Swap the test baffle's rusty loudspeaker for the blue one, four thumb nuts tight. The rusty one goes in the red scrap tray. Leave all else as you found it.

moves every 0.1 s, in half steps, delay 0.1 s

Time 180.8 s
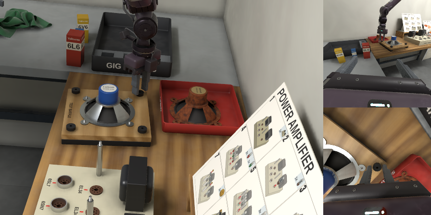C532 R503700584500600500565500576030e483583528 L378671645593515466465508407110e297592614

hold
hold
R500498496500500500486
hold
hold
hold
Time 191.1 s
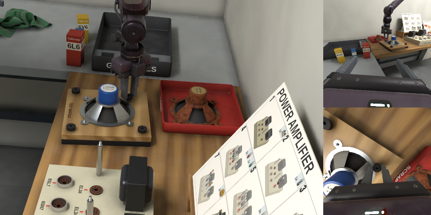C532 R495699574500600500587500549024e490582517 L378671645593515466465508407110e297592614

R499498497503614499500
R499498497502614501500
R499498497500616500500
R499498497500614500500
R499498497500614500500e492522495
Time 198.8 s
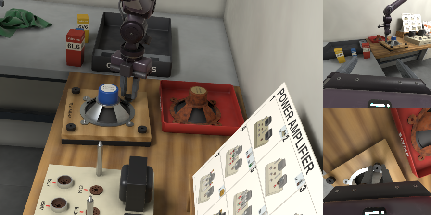C532 R495699574500600500584500446024e489589512 L378671645593515466465508407110e297592614

R499500497502616501500
R499500497500614500500
R499500497500614500500
R499500497500614500500
R499500497500614500500
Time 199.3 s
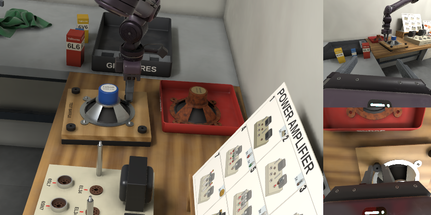C532 R495699574500600500491500400024e487596508 L378671645593515466465508407110e297592614

R498500499502614501500
R498500499502614501500
R498500499500614500500
R498500499500616500500
R498500499502616501500
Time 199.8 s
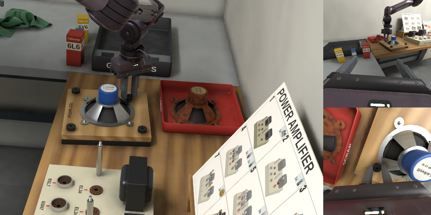C532 R495699574500600500407500463024e483603506 L378671645593515466465508407110e297592614

R498500499502614501500e488516500
R498500499500614500500
R498500499500614500500
R499500497500614500500
R499500497500614500500
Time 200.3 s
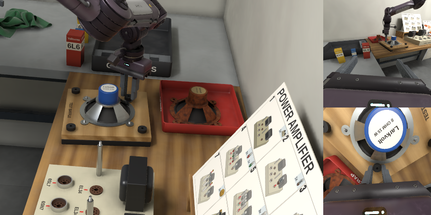C532 R495699574500600500424500565024e479608504 L378671645593515466465508407110e297592614

R499500497500608500500
R499500497501566498500
R501500498501522498500
hold
R501500498502500501500
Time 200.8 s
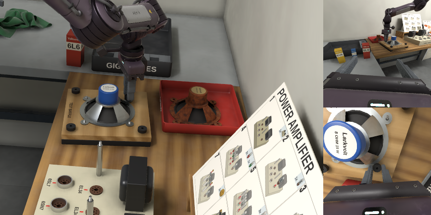C532 R495699574500600500466500594024e476611504 L378671645593515466465509407110e297592614

hold
hold
R499500497500500500510
R499500497500500500507
hold
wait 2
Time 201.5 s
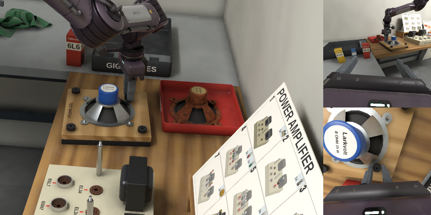C532 R495699574500600500466500594030e476611504 L378671645593515466465508407110e297592614

hold
R499498497500492500500
R499494497501452498500
R501492498501408498500
R501494498500390500500
